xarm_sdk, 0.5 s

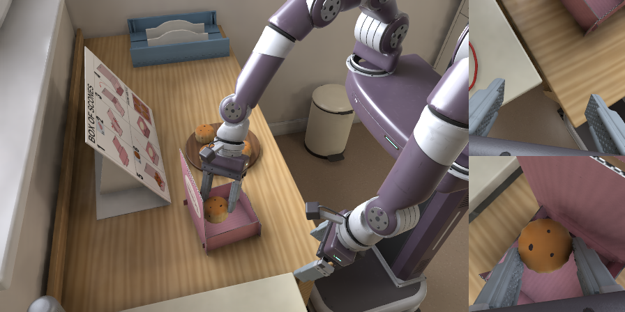R 558 40 105, 30 40 -87, 79 -61 0, 58. L 413 234 120, 34 -31 -89, -68 -73 0, 94. Base. Camera 683 579 803, -21 -68 -70, -96 29 1
right.set_servo_cartesian([557.5, 39.7, 105.1, -179.8, -29.9, 52.1])
right.set_gripper_position(525)
left.set_servo_cartesian([413.1, 234.1, 119.6, 179.9, -27.4, -42.8])
left.set_gripper_position(850)
base.move(0.0, 0.0, 0.0)

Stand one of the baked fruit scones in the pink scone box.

right.set_servo_cartesian([564.3, 44.5, 66.6, -179.3, -30.1, 50.3])
right.set_gripper_position(504)
left.set_servo_cartesian([412.8, 233.9, 119.7, 180.0, -27.3, -42.8])
base.move(-0.1, 0.0, 0.0)
